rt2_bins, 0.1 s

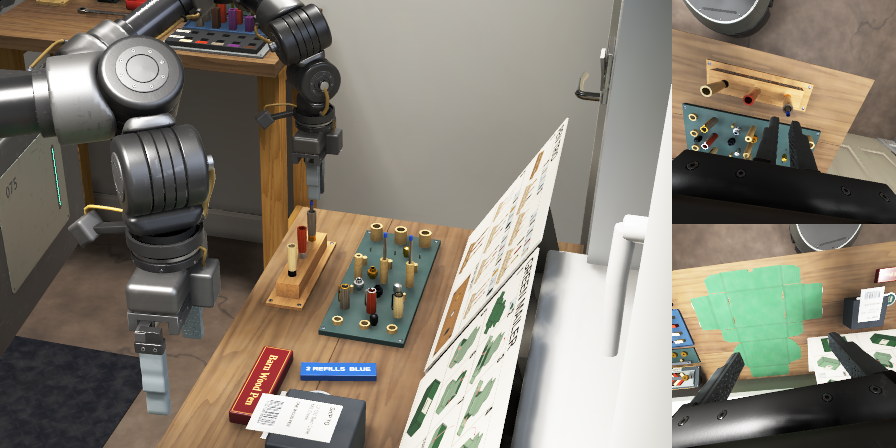R 457 -424 383, 0 0 -100, 0 100 0, 110. L 462 392 142, 2 -1 -100, 12 99 0, 15. Base. Camera 726 -1231 1022, -12 86 -50, 99 14 1

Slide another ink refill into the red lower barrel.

0 128 128 128 128 128 128 0 143 120 129 128 128 128 221 128 128 128
